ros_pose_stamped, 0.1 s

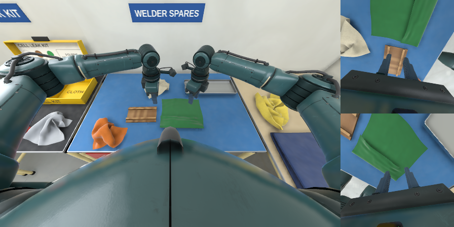R 491 -115 935, 0 1 -100, 78 -62 -1, 39. L 487 73 941, 2 0 -100, -100 0 -2, 33. Base. Head 0 54. Camera 102 0 1350, 58 0 -81, 0 -100 0
right_pose: {position: {x: 0.4907, y: -0.1148, z: 0.9349}, orientation: {x: -0.901, y: -0.434, z: -0.002, w: 0.004}}
right_gripper: {position: 0.0394}
left_pose: {position: {x: 0.4871, y: 0.0731, z: 0.9414}, orientation: {x: -0.707, y: 0.707, z: -0.006, w: 0.008}}
left_gripper: {position: 0.0333}
base: {forward: 0.0000, left: 0.0000, turn_left: 0.000}
head: {pan: 0.000, tilt: 0.948}

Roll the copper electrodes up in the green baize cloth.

right_pose: {position: {x: 0.4936, y: -0.1213, z: 0.9423}, orientation: {x: -0.868, y: -0.496, z: -0.002, w: 0.004}}
right_gripper: {position: 0.0364}
left_pose: {position: {x: 0.4872, y: 0.0650, z: 0.9459}, orientation: {x: -0.707, y: 0.707, z: -0.004, w: 0.006}}
